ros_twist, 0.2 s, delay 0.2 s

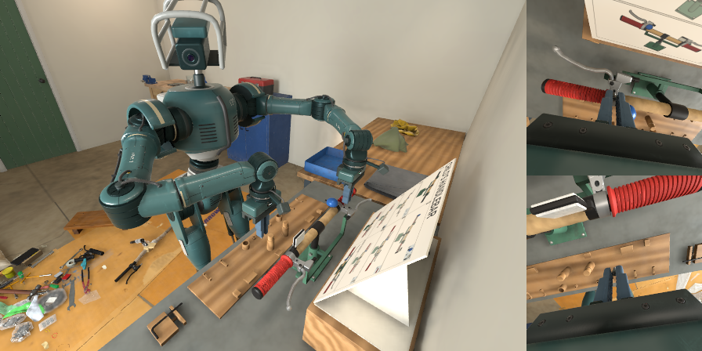R 433 -141 177, -1 0 -100, 0 -100 0, 8. L 559 153 189, 1 0 -100, 0 -100 0, 8. Base. Camera 769 -539 656, -56 67 -49, 77 64 0

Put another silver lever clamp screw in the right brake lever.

right_twist: {linear: {x: 0.212, y: -0.011, z: 0.018}, angular: {x: 0.00, y: 0.00, z: 0.00}}
right_gripper: {position: 0.000}
left_twist: {linear: {x: 0.000, y: 0.000, z: 0.000}, angular: {x: 0.00, y: 0.00, z: 0.00}}
left_gripper: {position: 0.000}
cmd_vel: {linear: {x: 0.000, y: 0.000}, angular: {z: 0.00}}
